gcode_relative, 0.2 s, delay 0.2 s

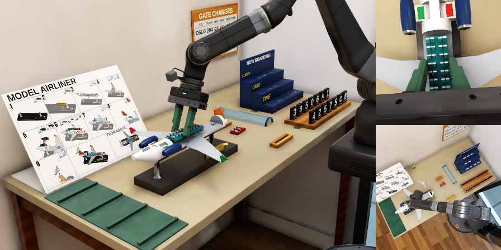R 454 510 131, -1 41 -91, 100 1 0, 33. Base. Camera -342 1382 596, 62 -70 -36, -76 -65 -4

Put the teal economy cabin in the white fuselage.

G91 G1 X-0.2 Y0.5 Z-4.2 A-0.2 B-0.2 C0.0 S0.2
